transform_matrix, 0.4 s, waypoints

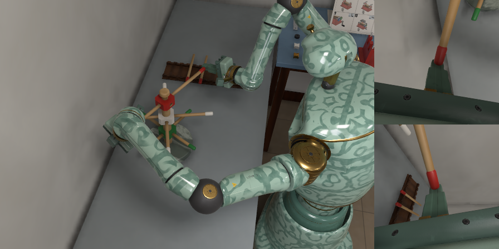R 576 -73 268, 94 -20 -26, 25 -6 97, 0. L 684 385 266, 48 -14 -87, -84 20 -50, 0. Base. Camera 136 915 1232, 30 -56 -77, -89 -46 -1
right matrix: 0.207 0.253 0.945 0.576 0.978 -0.060 -0.198 -0.073 0.006 0.966 -0.260 0.268; gripper: 0.000
left matrix: -0.245 -0.842 0.481 0.684 -0.969 0.201 -0.141 0.385 0.022 -0.501 -0.865 0.266; gripper: 0.000
base: 0.000 0.000 0.000

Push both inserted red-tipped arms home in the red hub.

right matrix: 0.197 0.253 0.947 0.579 0.980 -0.057 -0.188 -0.055 0.007 0.966 -0.259 0.269
left matrix: -0.251 -0.842 0.479 0.679 -0.968 0.204 -0.148 0.365 0.027 -0.500 -0.866 0.267
